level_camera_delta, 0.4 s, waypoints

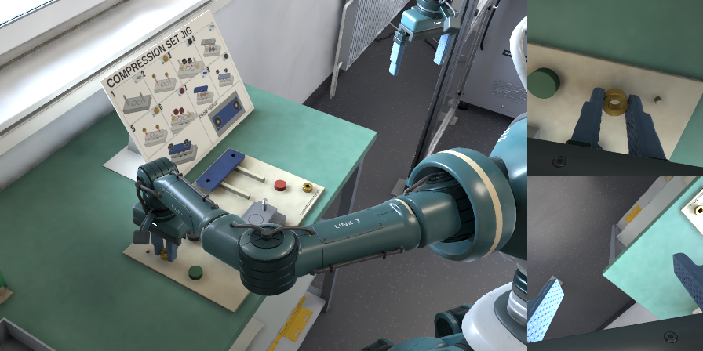R 365 607 1044, 0 100 0, -90 0 -43, 110. L -155 896 735, 0 100 -1, -86 0 50, 23. Base. Camera 933, 4 67 74, 100 -5 0

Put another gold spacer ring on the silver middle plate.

R501500500 L519441503500500500491 B500500500
